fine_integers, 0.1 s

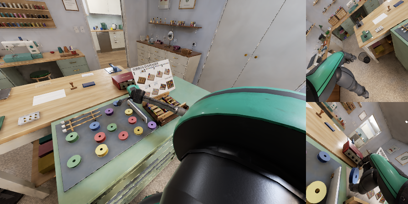R 592 -415 131, 37 -34 -86, 86 -24 46, 33, tips 15 13 125, 15 77 125, 6 45 63, -10 43 56, -22 42 50. L 396 451 455, 0 0 -100, -100 0 0, 96, tips 15 12 123, 21 -106 124, 4 -106 125, -13 -107 122, -28 -104 102. Base. Head -48 37. Camera 102 -64 563, 50 -59 -63, -74 -67 4
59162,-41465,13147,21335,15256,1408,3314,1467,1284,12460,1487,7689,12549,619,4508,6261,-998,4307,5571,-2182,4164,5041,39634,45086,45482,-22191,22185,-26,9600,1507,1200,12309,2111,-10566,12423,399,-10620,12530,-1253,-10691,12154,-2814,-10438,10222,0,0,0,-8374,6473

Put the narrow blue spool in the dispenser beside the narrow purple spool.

57340,-43175,13687,23942,12355,2792,1798,1512,2574,12348,1605,6455,12360,621,4431,6310,-1011,4331,5559,-2107,4085,5108,39628,45105,45485,-22166,22216,-39,9600,1507,1199,12309,2111,-10566,12423,399,-10620,12530,-1253,-10691,12154,-2814,-10438,10222,0,6,3,-8366,6471
